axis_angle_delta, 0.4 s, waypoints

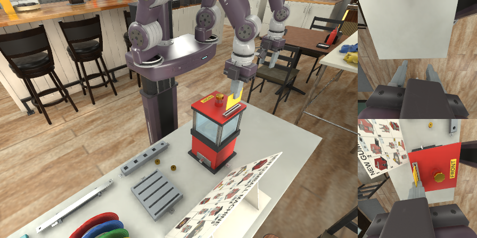R 429 -76 396, 0 0 -100, -100 2 0, 2. L 355 314 372, 0 0 -100, -97 22 0, 50. Base. Camera 721 -618 772, -57 51 -64, 68 73 -2

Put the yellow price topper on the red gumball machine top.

right position: -0.1 -0.1 -1.1; rotation: -0.44 0.90 -0.04 0.3; gripper: 0.0
left position: 0.0 0.0 0.0; rotation: 1.00 0.03 0.02 0.1
base: 0.0 0.0 0.0
